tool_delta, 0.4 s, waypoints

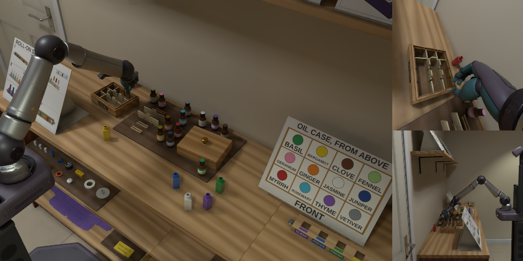R -293 1101 1491, 4 99 10, -13 -9 99, 12, tips 15 34 124, 23 60 126, 6 61 125, -10 40 65, -22 39 60. Base. Camera 1207, 1 67 74, 100 -2 0

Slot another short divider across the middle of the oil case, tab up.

R419439484504499563501t500500500i500500500m500500500r500500500l500500500 B500500500
